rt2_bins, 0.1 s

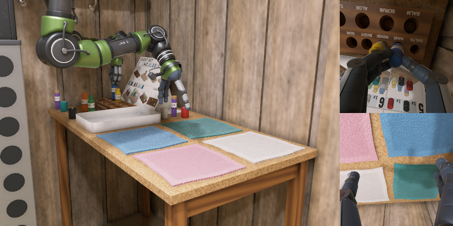R 399 -280 948, 17 0 -98, 0 100 0, 126, tips 0 -75 146, 12 74 147, -12 74 147. L 501 429 937, -15 -7 -99, 1 100 -7, 12, tips 0 16 145, 12 -13 147, -12 -14 146. Base. Camera -261 -1185 1167, 56 80 -22, 82 -58 1

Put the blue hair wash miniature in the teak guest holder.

0 128 128 128 128 128 128 0 128 128 128 128 128 128 128 128 128 128 128 127 128 128 128 254 128 128 128 128 128 128 128 128 128 128 128 128
